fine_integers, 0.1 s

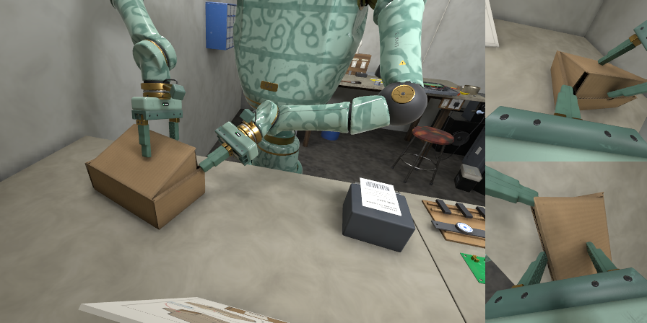R 498 -98 116, 24 20 -95, 97 2 25, 76. L 461 10 92, 85 -33 -42, -28 -94 18, 0. Base. Camera 832 334 414, -73 -43 -53, -54 84 6
49829,-9751,11572,21179,22242,4901,7558,46056,1048,9181,24031,-2109,14860,0,0,0,0

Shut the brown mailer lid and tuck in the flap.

49636,-9821,10656,21964,22804,3792,7491,46053,980,8629,24169,-2142,14677,33,-2,-3,-2
